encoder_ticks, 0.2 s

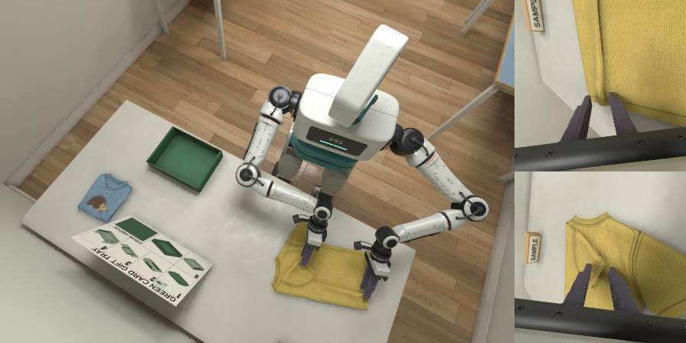R joints 70 6 -85 96 -147 89 171, 528 60 37, 61 6 -79, -78 -8 -62, 35. L joints 71 65 -89 118 -149 66 -10, 558 321 38, 69 14 -71, -69 -14 -71, 35. Torso joints 282. Base. Camera 679 -119 1196, -35 -11 -93, -36 93 3
2849,2120,1079,3145,378,3061,3998,35,2861,2785,1035,3392,348,2800,1935,35,282,0,0,2048

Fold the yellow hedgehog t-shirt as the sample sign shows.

2848,2136,1090,3190,402,3080,3989,38,2865,2802,1041,3432,371,2826,1933,38,282,0,0,2048
